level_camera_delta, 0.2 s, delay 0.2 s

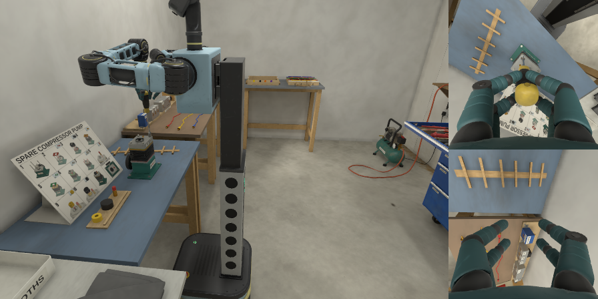R -428 342 1501, -35 93 14, -94 -34 -8, 46, tips 18 -31 131, 19 31 131, -19 31 131, -19 -31 131. L -372 293 1226, 0 100 0, 54 0 -84, 4, tips 19 11 127, 19 -9 127, -19 -7 126, -19 13 128. Base. Camera 667, 0 42 91, 100 0 0

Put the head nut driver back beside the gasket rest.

R499500500t500500500i500500500m500501500r500499500 L499496499500500500513t499506504i500495502m500493503r500503502 B500500500
